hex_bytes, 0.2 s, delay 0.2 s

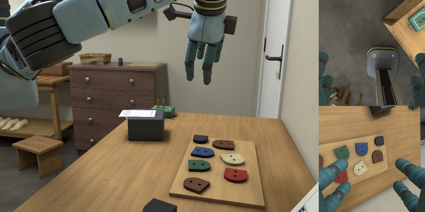R 97 72 626, 3 85 52, 37 -50 79, 62, tips 19 -39 131, 19 39 131, -19 39 131, -19 -39 131. L -179 -50 1289, 0 100 0, 57 0 -82, 112, tips 19 66 131, 19 -66 131, -19 -66 131, -19 66 131. Base. Camera 335, 0 25 97, 100 0 0

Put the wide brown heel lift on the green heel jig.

76F8E7AB09178347D870F8008008008008008008008008008008008008067FD802800800800000800800800800800800800800800800800800800800800
